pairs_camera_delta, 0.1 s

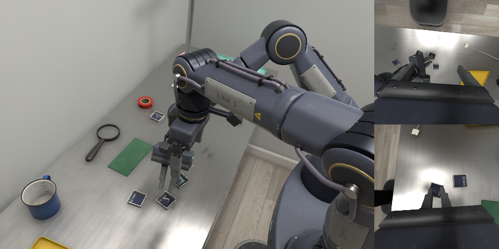R -60 180 856, -21 95 24, -95 -25 16, 18. L 0 67 671, -8 73 67, -42 59 -69, 110. Camera 780, 8 -73 -68

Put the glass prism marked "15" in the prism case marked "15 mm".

R: position x=-1 y=+25 z=+6 rotation rx=-0.8 ry=-0.5 rz=+0.1 | L: position x=+0 y=+0 z=+0 rotation rx=+0.0 ry=+0.0 rz=+0.0
